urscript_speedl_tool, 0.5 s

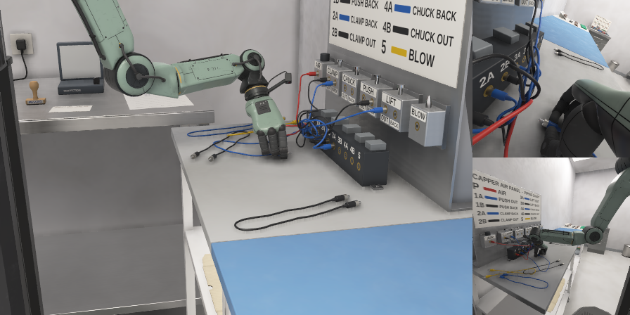R 114 480 1436, 22 97 6, 11 4 -99, 0, tips 23 43 128, 25 69 129, 8 52 82, -13 49 73. Base. Camera 477, 0 32 95, 100 1 0

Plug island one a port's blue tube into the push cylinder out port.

speedl(in_tool([0.001, 0.020, -0.084, 0.00, 0.00, 0.00]), a=5)
rq_move(254)
set_thumb([0.002, 0.019, -0.010])
set_index([0.004, -0.020, -0.012])
set_middle([0.000, 0.002, -0.006])
set_ring([0.000, 0.003, -0.006])
set_base([0.000, 0.000, 0.000])
